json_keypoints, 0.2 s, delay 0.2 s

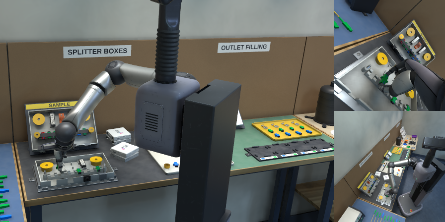R 474 -25 61, -1 0 -100, 74 -68 0, 16, tips 13 20 104, 13 60 105, 5 38 53, -8 36 47. Base. Camera -486 1126 857, 40 -85 -36, -89 -44 6
{"arm": {"points": [475.1, -24.4, 180.8, 460.9, -12.5, 60.9, 487.7, -37.2, 60.7], "thumb": [12.9, 19.6, 104.1], "index": [13.5, 59.5, 104.9], "middle": [5.4, 37.7, 53.0], "ring": [-8.4, 36.3, 46.8]}, "base": [0.0, 0.0, 0.000]}

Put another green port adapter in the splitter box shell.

{"arm": {"points": [476.0, -23.1, 166.6, 468.2, -16.4, 46.6, 484.0, -30.6, 46.6], "thumb": [14.9, 31.6, 101.1], "index": [13.5, 47.5, 101.9], "ring": [-8.3, 36.4, 46.8]}, "base": [0.0, 0.1, 0.000]}
